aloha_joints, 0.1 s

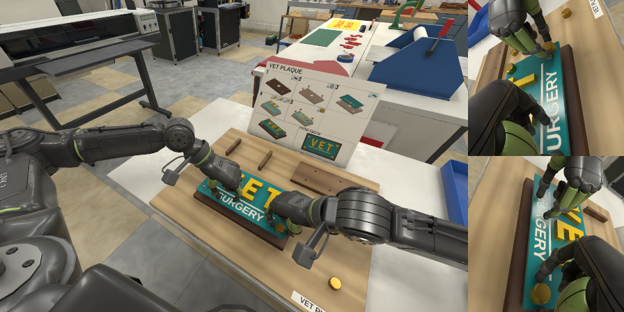R joints 75 33 -86 130 56 -64 39, 338 14 73, 1 0 -100, 49 87 1, 14, tips 6 26 124, 24 65 125, 6 44 69, -10 42 62, -21 41 56. L joints 70 68 -77 123 98 -55 -31, 364 173 72, 1 -1 -100, -19 98 -1, 20, tips 15 -22 124, 15 -71 126, 7 -43 74, -10 -40 66, -21 -39 59. Torso joints 408. Base. Camera 94 32 530, 65 29 -70, 40 -92 0
[1.219, 1.190, -1.345, 2.147, 1.719, -0.963, -0.543, 0.21, 0.015, -0.022, 0.124, 0.015, -0.071, 0.126, 0.007, -0.043, 0.074, -0.010, -0.040, 0.066, -0.021, -0.039, 0.059, 1.315, 0.584, -1.498, 2.262, 0.969, -1.122, 0.673, 0.15, 0.006, 0.026, 0.124, 0.024, 0.065, 0.125, 0.006, 0.044, 0.069, -0.010, 0.042, 0.062, -0.021, 0.041, 0.056, 0.408, 0.000, 0.000, 0.000]

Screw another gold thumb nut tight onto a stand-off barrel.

[1.201, 1.187, -1.364, 2.138, 1.697, -0.958, -0.549, 0.29, 0.015, -0.015, 0.125, 0.016, -0.073, 0.126, 0.006, -0.043, 0.075, -0.010, -0.040, 0.066, -0.021, -0.039, 0.059, 1.316, 0.582, -1.498, 2.259, 0.971, -1.122, 0.672, 0.03, 0.000, 0.034, 0.124, 0.030, 0.057, 0.125, 0.006, 0.044, 0.068, -0.010, 0.042, 0.062, -0.021, 0.041, 0.055, 0.407, 0.000, 0.000, 0.000]
